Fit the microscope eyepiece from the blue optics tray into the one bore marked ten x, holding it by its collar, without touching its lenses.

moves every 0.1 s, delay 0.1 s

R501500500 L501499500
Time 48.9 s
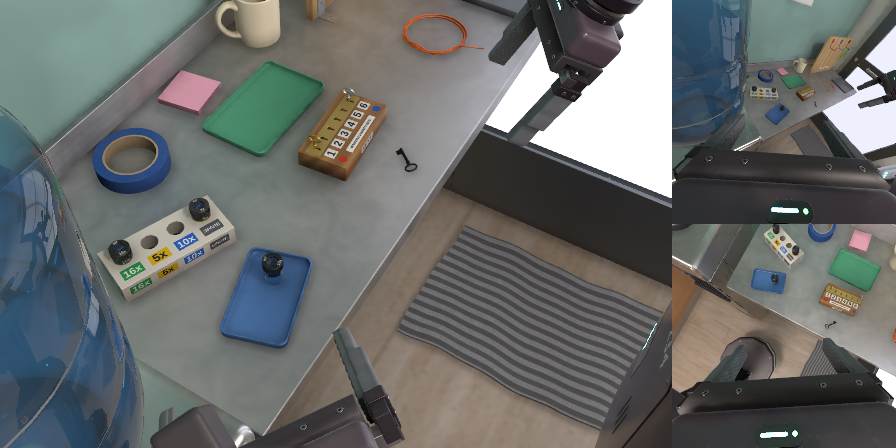C552 R547627396457590501498498600110e649579412 L490604305481550585591476535110e505630204

hold
R498499501499499502500 L501500499
R493499503498498504500
R488500506498498506500
R483501509497497509500
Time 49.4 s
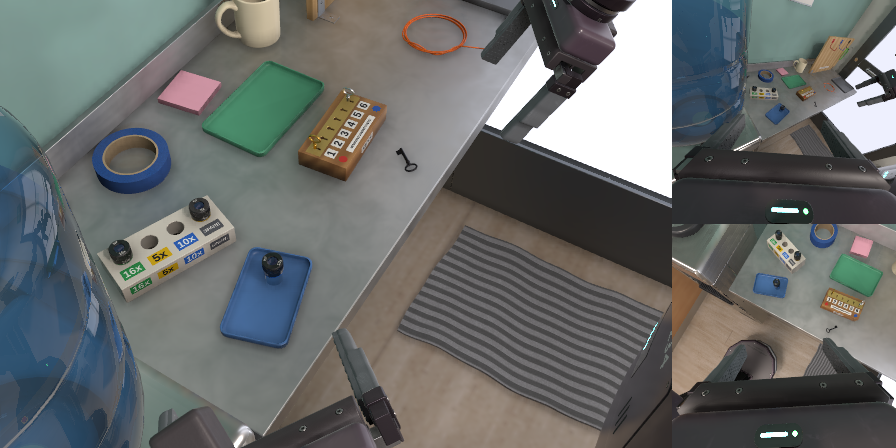C552 R545627397454589498496500600110e649581413 L490604305481550585591476535110e505630204

R478502510496497511500
R474504512496497512500e494528514
R471507514496497513500e493533514
R467511515496497514500e490541516
R465516514497498514500e484544515
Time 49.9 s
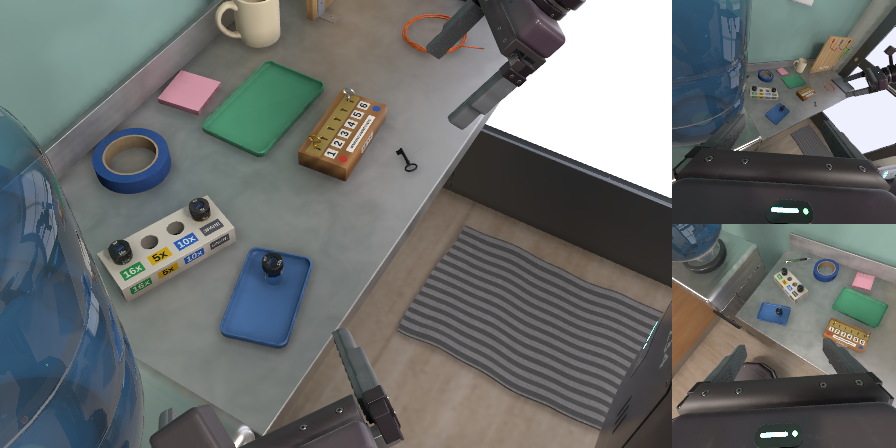C552 R528631405434574487488507599110e645601423 L490604305481550585591476535110e505630204

R463522512497500513500e482547513
R463528508498500511500e478547510
R462533503499500509500e474546507
R462536497500500507500e471544504
R465539490501500505500e470543500
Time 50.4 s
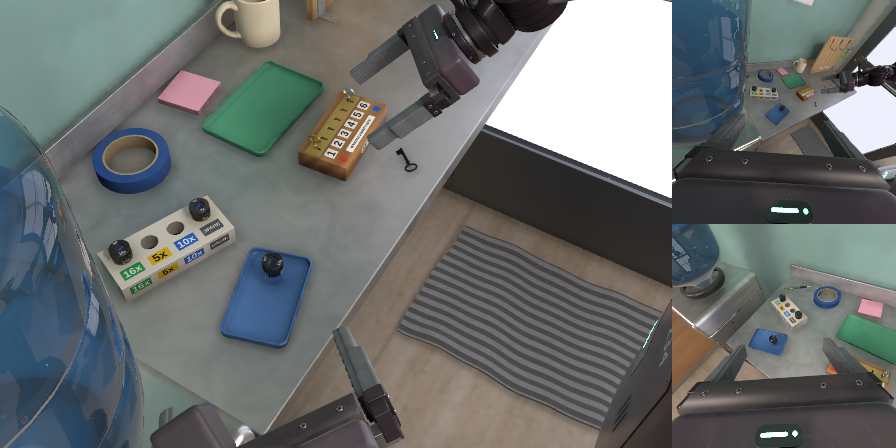C552 R507648409422560484486508599110e632626427 L490604305481550584591476535110e505630204

R468541484e471538498
R471540479502499501500 L502499499
R475536476503498500500
R479532475504498499500
R483527476504498499500
